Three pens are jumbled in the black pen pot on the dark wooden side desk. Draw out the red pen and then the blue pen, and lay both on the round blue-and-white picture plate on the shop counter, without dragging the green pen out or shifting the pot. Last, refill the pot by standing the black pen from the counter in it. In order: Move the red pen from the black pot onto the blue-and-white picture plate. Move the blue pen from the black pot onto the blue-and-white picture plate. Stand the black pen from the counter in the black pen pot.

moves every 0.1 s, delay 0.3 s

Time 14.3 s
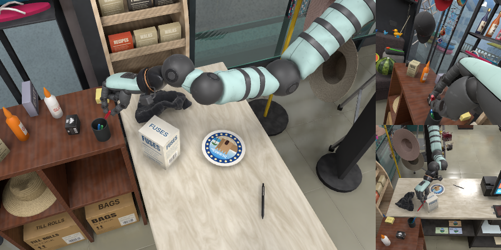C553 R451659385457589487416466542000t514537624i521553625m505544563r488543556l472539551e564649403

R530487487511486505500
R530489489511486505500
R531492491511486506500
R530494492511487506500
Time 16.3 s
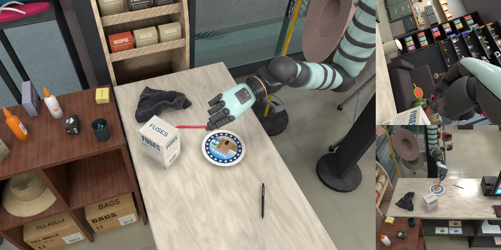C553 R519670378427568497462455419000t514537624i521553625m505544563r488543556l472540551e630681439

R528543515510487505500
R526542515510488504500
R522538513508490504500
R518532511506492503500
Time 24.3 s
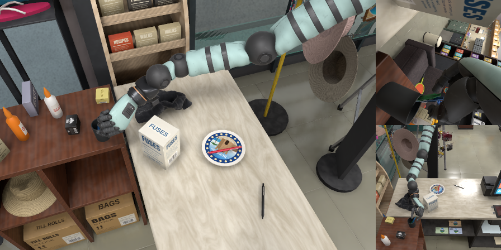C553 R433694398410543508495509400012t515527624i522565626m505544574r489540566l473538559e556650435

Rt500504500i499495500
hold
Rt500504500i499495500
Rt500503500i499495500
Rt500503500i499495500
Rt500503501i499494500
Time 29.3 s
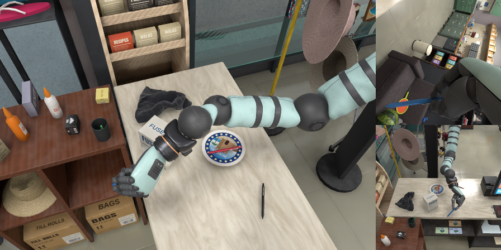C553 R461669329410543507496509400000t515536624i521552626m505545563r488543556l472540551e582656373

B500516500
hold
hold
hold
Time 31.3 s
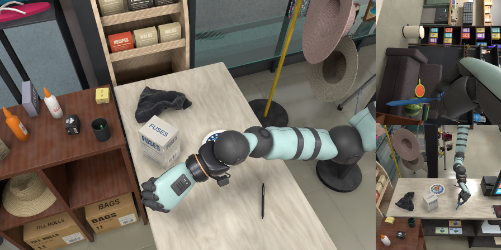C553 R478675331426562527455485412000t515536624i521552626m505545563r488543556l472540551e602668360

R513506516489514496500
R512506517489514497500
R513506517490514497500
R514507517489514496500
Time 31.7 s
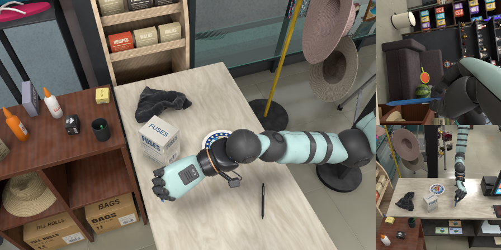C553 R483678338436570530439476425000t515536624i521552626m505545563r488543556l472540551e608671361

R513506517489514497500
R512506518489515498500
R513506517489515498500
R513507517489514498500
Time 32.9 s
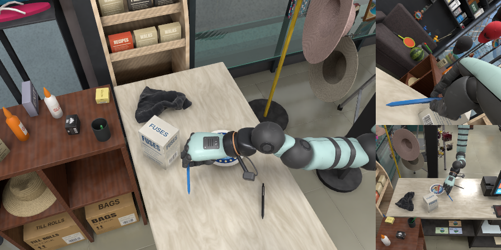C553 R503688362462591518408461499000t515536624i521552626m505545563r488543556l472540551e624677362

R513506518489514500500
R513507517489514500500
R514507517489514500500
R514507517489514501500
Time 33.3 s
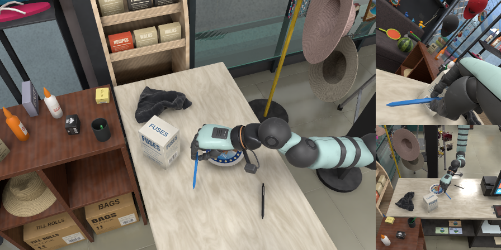C553 R509691369464593510411463525000t515536624i521552626m505545563r488543556l472540551e627678363

R513507518489514501500
R514507518489514501500
R513507517489514501500
R513507517489514501500
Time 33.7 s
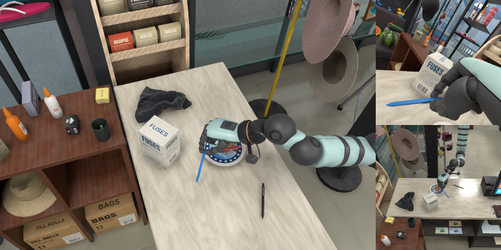C553 R515694377464593501419469550000t515536624i521552626m505545563r488543556l472540551e631679364

R514507518489514501500
R514508518489514502500
R514508517489515502500
R514507517489515502500
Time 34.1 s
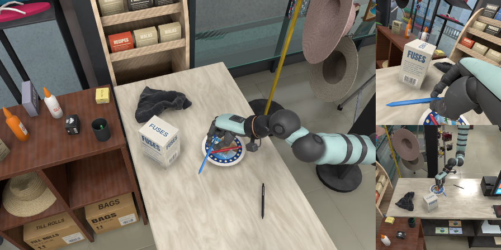C553 R521697384461592492433478571000t515536624i521552626m505545563r488543556l472540551e634680365

R514507517490514502500
R514507517490514502500
R514507516490514503500
R514508516490515503500
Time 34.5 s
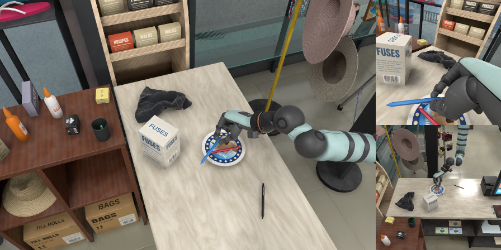C553 R527700390456589487449488585000t515536624i521552626m505545563r488543556l472540551e636680366

R514508517490514502500
R511506515491513502500
R510505512493511502500
R508504508495507502500
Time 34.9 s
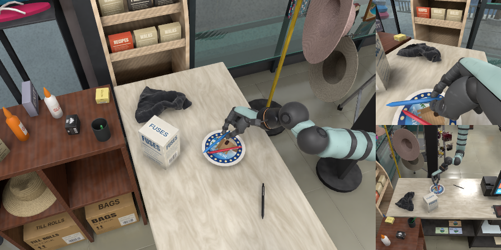C553 R534703398448584483472502596000t515536624i521552626m505545563r488543556l472540551e640681367

R505503505497505501500
R502501503498503500500
hold
hold
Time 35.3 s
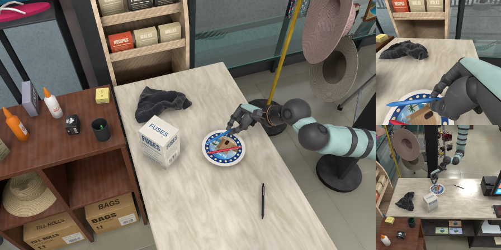C553 R537705403444581483484510598000t515536624i521552626m505545563r488543556l472540551e642681367

hold
R501503499
R502506498500501501500
R504510497500503501500
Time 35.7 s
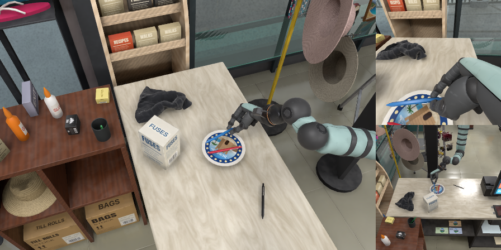C553 R537705403444581483485511598000t515536624i521552626m505545563r488543556l472540551e641681367

R504512496499503501500
R503512497499502501500
R502512498500502501500
R500508499
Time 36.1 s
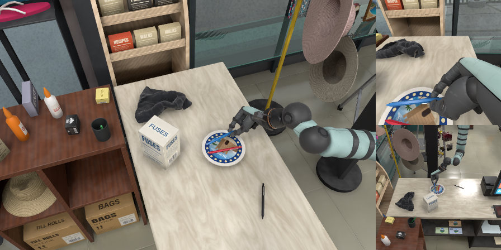C553 R538709401442580484488511599000t515536624i521552626m505545563r488543556l472540551e645681367

R500504500
hold
hold
R500500500
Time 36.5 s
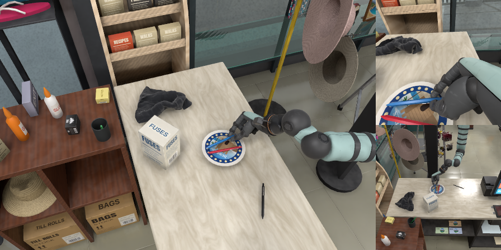C553 R539712401441579485490511599000t515536624i521552626m505545563r488543556l472540551e647681367

hold
Rt502510497i499490496
Rt501503499i500497499
Rt500499500i500501500
hold
Rt500499500i500501500
hold
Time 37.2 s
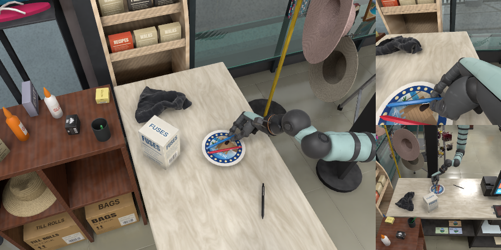C553 R539712401441579485490511599000t514536624i521553626m505545563r488543556l472540551e647681367

Rt500497500i500503500
Rt501494500i501508500m500499503r500499503l500499502
Rt501492500i501510500m500500506r500499505l500499504
Rt501495500m500500506r500499505l500499504
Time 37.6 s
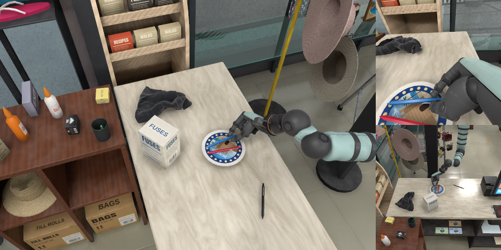C553 R539712401441579485490511599001t514534624i521555626m505545563r488543556l472540551e647681367

Rt500498500m500500506r500499505l500499505
Rt500501500m500499505r500499505l500499504
Rm500499504r500498504l500499503
hold
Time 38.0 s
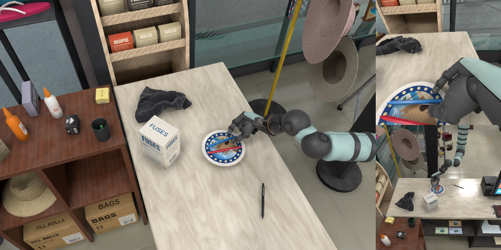C553 R539712401441579485490511599013t515527624i522564626m505545569r488542561l473539555e647681367

Rl500500501
Rm500500501
R500498500
R500495500
R500492499
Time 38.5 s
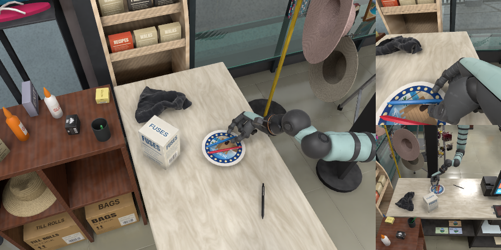C553 R539712401441579485490511599011t515528624i522565626m505543574r489540566l473538559e647681367

R500491500
R500490500
R500491500
R499493500
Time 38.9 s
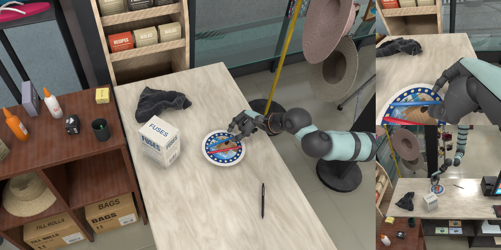C553 R539709401441579485490511599011t515528624i522565626m505543574r489540566l473538559e645681367

hold
R500499500
hold
hold
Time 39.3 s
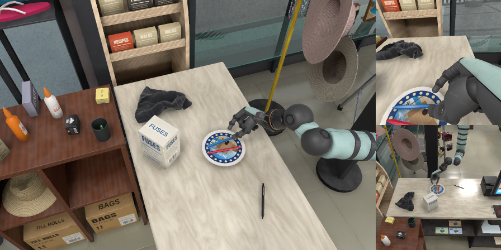C553 R539706401441579485490511599011t515528624i522565626m505543574r489540566l473538559e644681367

hold
Rt500496501i501506501
Rt500484502i502519502
Rt500470501i503531501
Rt500466498i503532498
Rt500475496i502521496
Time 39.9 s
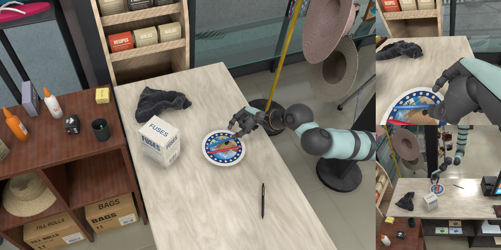C553 R539706401441579485490511599015t515526625i522568627m505543574r489540566l473538559e643681367

Rt500487497
hold
hold
hold
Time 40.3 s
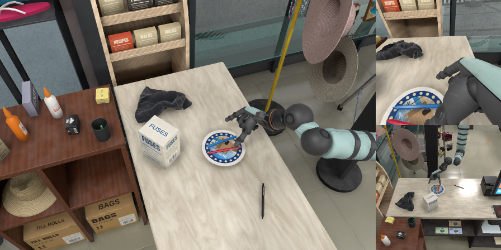C553 R539706401441579485490511599067t515490623i525601626m505543574r489540566l473538559e643681367

R501500497500498500500t500507502i500500499
R503500493501495499500t500511502i500497500
R505501488502492498500t500513501i499494499
R506502483503489497500t500511498i500495498
R508503479504486496500t500509494i500496498
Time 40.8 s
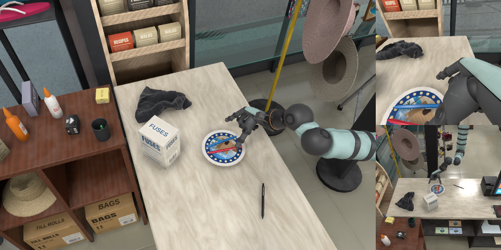C553 R539706400442580484488511599065t515491624i525598627m505543574r489540566l473538559e645681367

R510503476505484496500t500509490i500496497
R510503475505483496500t500509487i499493493
R510503474505483496500t500509489i499491489
R509503474505483496500t500510493i499490486
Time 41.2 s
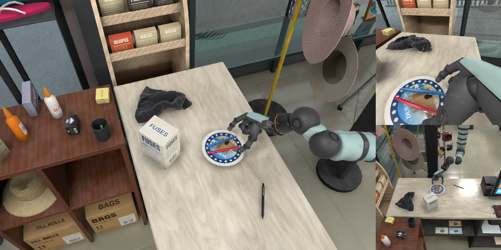C553 R542707392450584478470507595046t515506621i525591625m505543574r489540566l473538559e652681368

R510502474504483496500t500510497i499490491
R510502474504483495500t500508499i499490495
R510503474505483495500i499490499
R508503474505483496500
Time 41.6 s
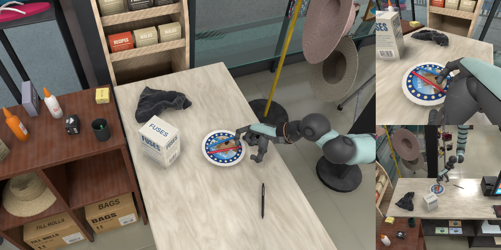C553 R547709380462589474447502585028t515518609i524578612m505543574r489540566l473538559e659681369

R509503474504483496500i499495500
R510502474504483496500i500496500
R510502474504483496500t500501500
R508502476504485496500t500502500
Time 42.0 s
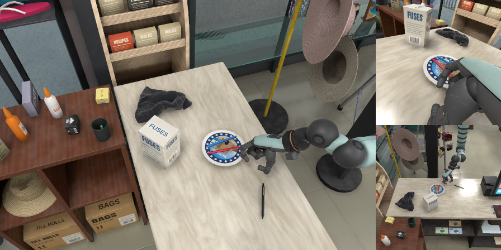C553 R552711368475593472427501568016t515525608i523567610m505543574r489540566l473538559e662681371

R507502480503487496500t500504500
R504501485502491497500t500501499i500498499
R504501492501494499500t500500499i500499500
R501500496501497500500t500499500
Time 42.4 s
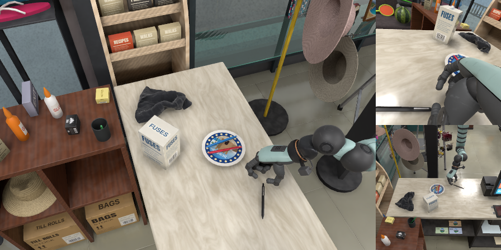C553 R556712357488596474412502548013t516526608i522564609m505543574r489540566l473538559e662680372

Rt500503499i500497499m500500499l500500499
Rt500501500i500501500m500501500l500500501
R500499500t500502500m500500501
Rt500500501m500500501l500500501
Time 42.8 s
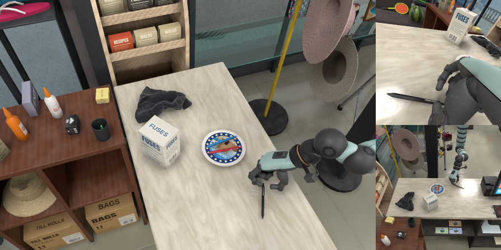C553 R558712354491597475409502541011t515527608i522563609m505543574r489540566l473538559e662680372

hold
R500501500
R500504500
R499507500
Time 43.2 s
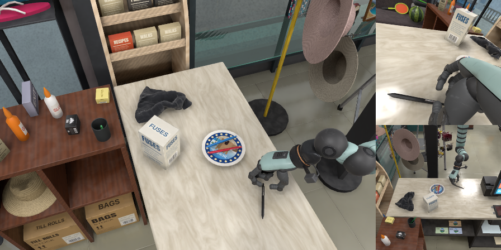C553 R558712354491597475409502542010t516529608i522564609m505544575r489540566l473538560e661680372

R499510500
R500512499
R501512499
R500510500
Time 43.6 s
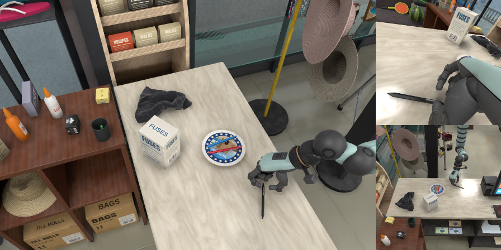C553 R557714354491597475409502542010t516529608i522564609m505544575r489540566l473538560e663680373

R500506500499500500500
R500503500
R500502500
hold
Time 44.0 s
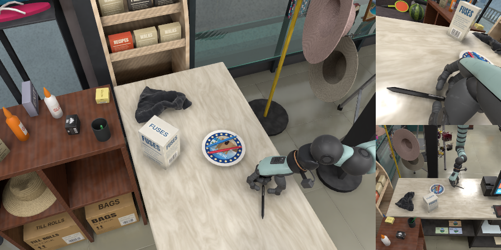C553 R557719354491597475409503542010t516529608i522564609m505544575r489540566l473538560e666680373

hold
hold
R501501500
hold
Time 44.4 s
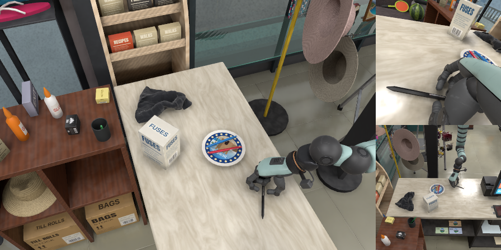C553 R557720354491596475409503542010t516529608i522564609m505544575r489540566l473538560e666680373

R500501500
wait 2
Rt500502500i500499500
Rt500505500i500496500
hold
Ri500495500
Ri500495500
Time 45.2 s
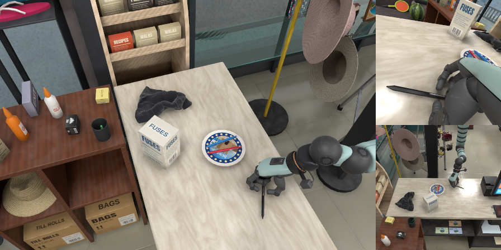C553 R557720354492596475409503542008t516530608i522563609m505544575r489540566l473538560e666680373

Rt500502500i500495500
Ri500495500
Rt500503500i500495500
Rt500503500i500495500
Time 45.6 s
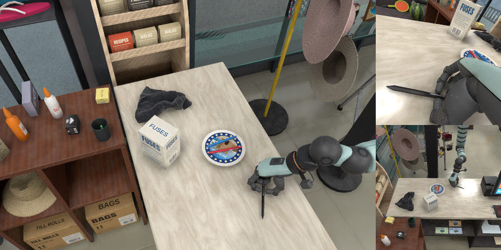C553 R557720354492596475409503542001t516534608i522557609m505544575r489540566l473538560e666680373

Rt500499500i500500499
Rt500502499i500498498m500500498l500500499
Rt500503498i500497497m500500497r500501498l500500497
Rt500504499m500500497r500500497
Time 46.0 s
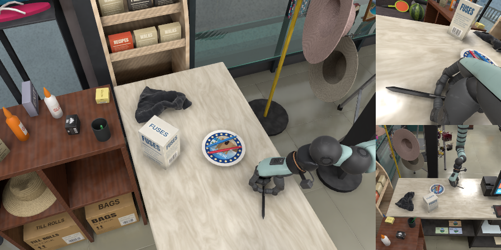C553 R557720354491596475409503542000t516535608i521553610m505544575r489540566l473538560e666680373

Rm500500497
Ri500497499m500500497r500500497l500500498
Rm500500497l500500498
Rm500500497r500501498
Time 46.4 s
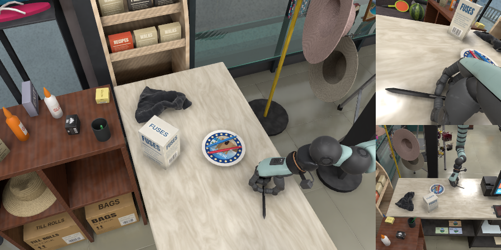C553 R557720354492596475409503542000t515535607i521553609m505544572r489540563l473538557e666680373

R500500500t501504499i500496499r500501498l500501498
R500499500
R500497500
R500493500
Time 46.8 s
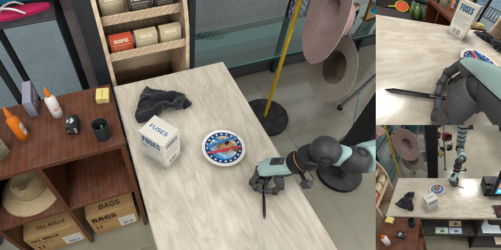C553 R557720354491596475409503542000t515536608i521553609m505544568r489541560l473538555e666680373

R500489500t501506497i500495497m500500499
R499485500m500501498r500501498l500501498
R499484500t501504498i500497498l500501499
R499487500r500500499
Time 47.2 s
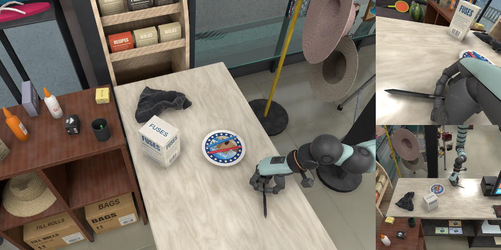C553 R557718354492596475409503542000t515536608i521552610m505544567r488541559l473539554e666680373

R501493500m500500501r500500501
R500497500l500499501
R500499500
hold
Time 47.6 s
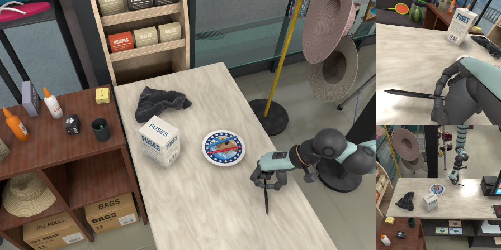C553 R557712354491596475409503542000t515536608i521553610m505545566r488542558l472540553e661681372

hold
hold
hold
R495497500502498500500
R489493499503497501500
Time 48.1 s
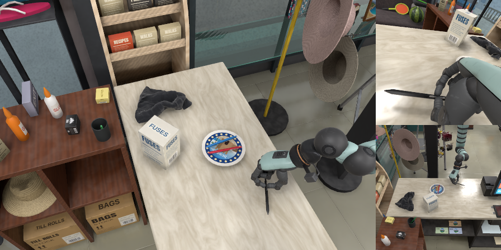C553 R557711354491596475409503542000t515536608i521553610m505545567r488542559l473539554e661681372

R480487497505495503500
R474483497508492504500
R466478495510490505500
R461474495512490506500
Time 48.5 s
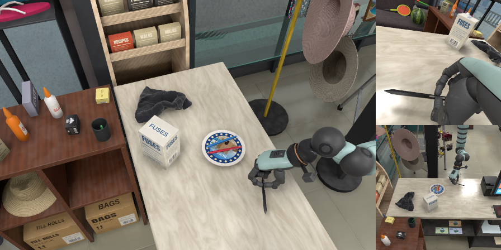C553 R553708354491597479407499537000t515536608i521553610m505545567r488542559l473539554e654681369

R460472495512489506500
R460473495512488506500
R460473496512488506500
R460472496512489507500t502505498i500496498
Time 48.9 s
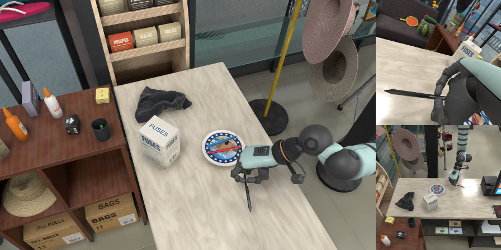C553 R536697352485599493403486521000t515536608i521553610m505545567r488542559l473539554e637680362

R460472496512489507500t502506498i500495498m500500499r500500499l500501499
R461473496512488507500t502506497i500494497m500500498r500500498l500501498
R460473496512488507500t501507497m500500497r500501498
R461473495511489507500t501508496i499493496r500501498l500501498
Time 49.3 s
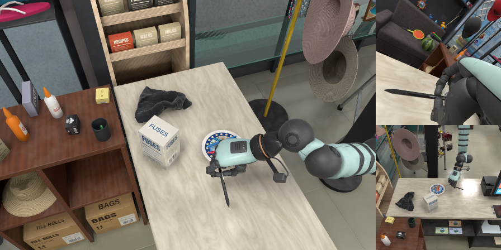C553 R518685351475597508403475500000t516536608i521553610m505545566r488542559l473539554e623677357

R461472495511489507500m500500498
R461473496512488507500
R461474495511488507500
R462474495511489506500
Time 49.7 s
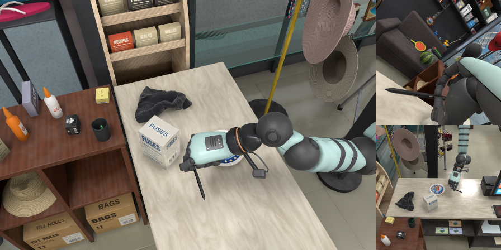C553 R502674350465592519407469480000t515536608i521552610m505545564r488543557l472540551e614674356

R466477496510490506500
R472481497508491505500
R481488499505494503500
R487492499503496503500t502506497i500494497
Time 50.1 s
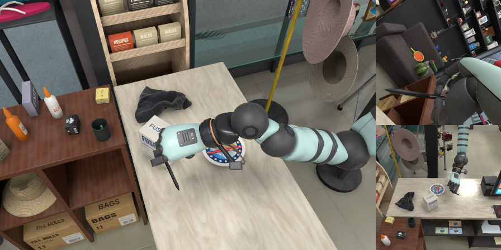C553 R484662349453584528415467459000t515536608i521552610m505545563r488543556l472540551e602667357

R494496499t502504498i500496498
Ri500497498m500500502r500499501l500499501
Rr500499502l500499502
Rm500500503
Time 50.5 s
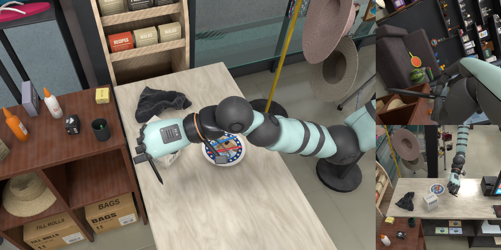C553 R475657348447579531421466449000t516536608i521552610m505545563r488543556l472540551e595663358

Rr500499502 B500499500
B500493500
B500483500
B500472500
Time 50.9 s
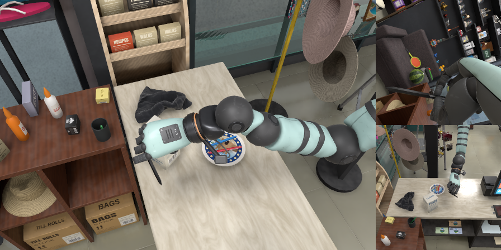C553 R476657348447579530421466449000t516536608i521553610m505545566r488542558l472539553e595663358

B500461499
B500452499
B499444500
B499439500
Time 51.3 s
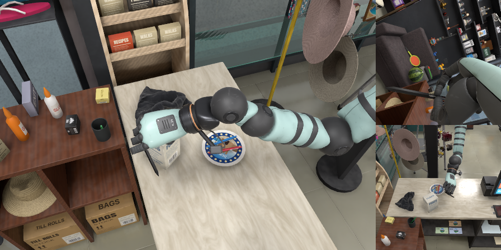C553 R472657359447579530421466449000t516536608i521553610m505545566r488541559l472539553e591663369

B500437499
B500437499
B500439500
B500443500
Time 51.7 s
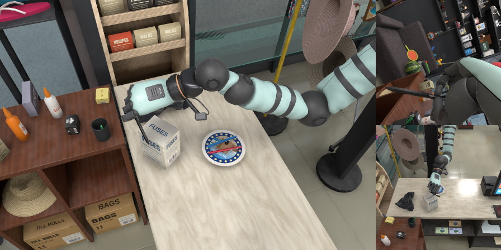C553 R465657381447579530421466449000t516536608i521553610m505545566r488541559l472539553e585663388

B499449499
B499457499
B500467500
B500480500
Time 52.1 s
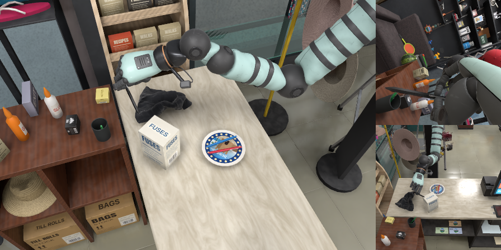C553 R456657407447579531421466450000t516536608i521553610m505545566r488541559l472539553e577663414

hold
hold
hold
hold
